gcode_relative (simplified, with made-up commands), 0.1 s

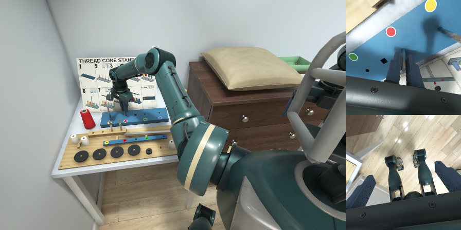R 352 -21 1063, 0 0 -100, 0 -100 0, 110. L 277 719 828, 0 0 -100, 9 100 0, 11. Base. Camera -216 168 1417, 66 35 -66, 50 -87 4

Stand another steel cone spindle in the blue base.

T2 G91 G1 X0.0 Y0.0 Z0.0 A0.0 B0.0 C0.0 S20.1
